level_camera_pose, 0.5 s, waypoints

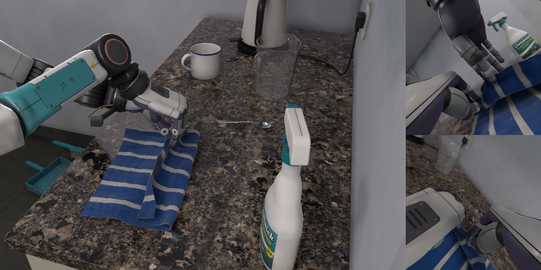R -63 497 689, 4 100 0, 99 -4 9, 0, tips 15 42 123, 21 54 121, 3 49 124, -13 48 120, -28 50 106. L -47 526 750, 64 76 -9, -76 65 6, 0, tips 16 -41 123, 22 -54 121, 4 -51 123, -12 -48 120, -28 -50 106. Camera 574, 0 59 81, 100 -1 0
R484624422504600500599496509000t500500500i500500500m500500500r500500500l500500500 L488631438564576491424565506000t500500500i500500500m500500500r500500500l500500500

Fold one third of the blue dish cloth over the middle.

R485621422503600500600497509000t502521489i499490497m501493496l500501500 L490629437558581492419559507000t502479489i499511496m501507496
